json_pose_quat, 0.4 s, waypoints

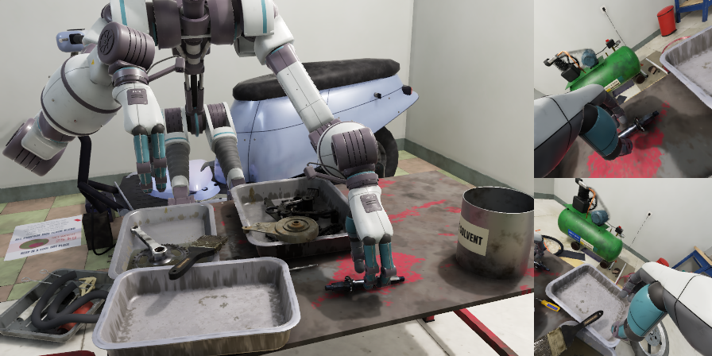R 794 -171 821, 0 0 -100, 100 0 0, 56, tips 22 20 153, 30 96 155, 6 97 155. L 907 211 598, 0 0 -100, -100 1 0, 35, tips 21 -30 153, 30 -85 155, 6 -85 154. Camera 1605 -156 1096, -91 22 -35, 26 97 -5
{"right": {"position": [0.794, -0.171, 0.821], "rotation": [0.000, 0.707, 0.707, 0.000], "gripper": 0.056, "thumb": [0.022, 0.020, 0.153], "index": [0.030, 0.096, 0.155], "middle": [0.006, 0.097, 0.155]}, "left": {"position": [0.907, 0.211, 0.598], "rotation": [0.002, 0.704, -0.710, 0.000], "gripper": 0.035, "thumb": [0.021, -0.030, 0.153], "index": [0.030, -0.085, 0.155], "middle": [0.006, -0.085, 0.154]}}

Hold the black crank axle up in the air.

{"right": {"middle": [0.006, 0.096, 0.155]}, "left": {"position": [0.907, 0.211, 0.584], "rotation": [0.001, 0.704, -0.710, 0.000], "gripper": 0.034, "thumb": [0.021, -0.031, 0.154], "index": [0.030, -0.085, 0.154], "middle": [0.005, -0.085, 0.154]}}
